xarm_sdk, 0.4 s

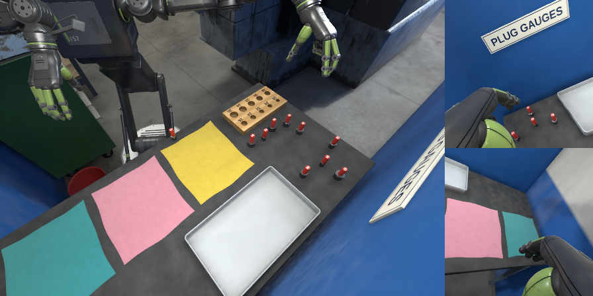R 425 46 273, 0 0 -100, 100 0 0, 96, tips 15 -12 123, 21 106 124, 4 106 125, -13 107 122, -28 104 102. L 402 729 336, 25 -12 -96, -76 -65 -11, 96, tips 15 12 123, 24 -105 124, 6 -106 125, -10 -40 67, -22 -38 60. Base. Camera 916 457 705, -56 3 -83, 7 100 -1
right.set_servo_cartesian([424.5, 45.6, 273.0, -179.8, 0.1, 90.0])
right.set_gripper_position(850)
right.move_thumb(14.9, -12.0, 123.1)
right.move_index(21.1, 105.6, 124.2)
right.move_middle(3.9, 106.3, 125.3)
right.move_ring(-12.6, 106.7, 121.6)
right.move_little(-28.1, 104.4, 102.2)
left.set_servo_cartesian([401.9, 728.8, 336.3, -173.5, -14.7, -51.1])
left.set_gripper_position(850)
left.move_thumb(15.1, 12.3, 123.0)
left.move_index(23.7, -105.4, 124.3)
left.move_middle(5.9, -106.1, 125.3)
left.move_ring(-10.3, -39.9, 66.5)
left.move_little(-21.6, -38.5, 60.2)
base.move(0.0, 0.0, 0.0)

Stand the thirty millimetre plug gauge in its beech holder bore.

right.set_servo_cartesian([424.4, 45.3, 273.3, -179.9, 0.0, 90.0])
left.set_servo_cartesian([390.2, 734.8, 301.8, -174.2, -8.2, -52.9])
left.move_thumb(15.0, 11.9, 123.1)
left.move_middle(5.5, -106.2, 125.3)
left.move_ring(-10.4, -40.0, 66.4)
left.move_little(-21.4, -38.5, 60.1)
